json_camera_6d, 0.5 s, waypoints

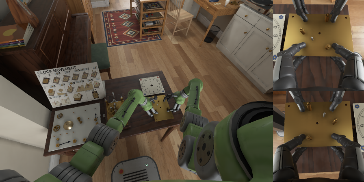R 240 111 901, -51 57 65, -19 -81 56, 69, tips 19 -42 147, 18 43 147, -18 43 147, -18 -42 147. L 123 128 885, 52 39 76, 20 81 -55, 70, tips 19 44 147, 18 -42 147, -18 -43 147, -18 43 147. Base. Camera 858, 0 -57 -82
{"right": {"position": [0.240, 0.111, 0.901], "rotation": [-0.840, -0.160, -0.518, -0.190, -0.808, 0.558], "gripper": 0.069, "thumb": [0.019, -0.042, 0.147], "index": [0.018, 0.043, 0.147], "middle": [-0.018, 0.043, 0.147], "ring": [-0.018, -0.042, 0.147]}, "left": {"position": [0.123, 0.128, 0.885], "rotation": [0.832, -0.435, -0.343, 0.195, 0.810, -0.553], "gripper": 0.070, "thumb": [0.019, 0.044, 0.147], "index": [0.018, -0.042, 0.147], "middle": [-0.018, -0.043, 0.147], "ring": [-0.018, 0.043, 0.147]}, "base": [0.000, 0.000, 0.000]}

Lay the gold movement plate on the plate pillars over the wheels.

{"right": {"position": [0.225, 0.106, 0.891], "rotation": [-0.831, -0.159, -0.533, -0.201, -0.807, 0.555], "gripper": 0.071, "thumb": [0.018, -0.043, 0.146], "index": [0.018, 0.044, 0.147], "middle": [-0.018, 0.045, 0.147], "ring": [-0.018, -0.043, 0.146]}, "left": {"position": [0.132, 0.115, 0.872], "rotation": [0.829, -0.431, -0.356, 0.187, 0.814, -0.550], "gripper": 0.070, "thumb": [0.018, 0.042, 0.147], "index": [0.018, -0.043, 0.147], "middle": [-0.018, -0.041, 0.147], "ring": [-0.018, 0.043, 0.147]}, "base": [0.000, 0.000, 0.000]}
